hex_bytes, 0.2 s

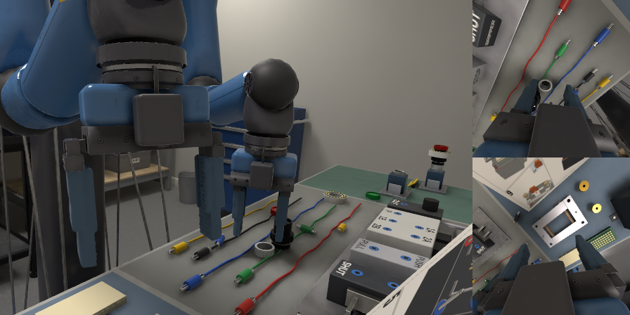R -61 130 275, 10 99 -10, -88 5 -48, 94. L 51 223 514, 0 100 0, -98 0 18, 55. Base. Camera 273, 1 21 98, 100 -7 0

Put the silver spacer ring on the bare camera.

80080080080080080000079979F85A7F380DA8B6A3800800800
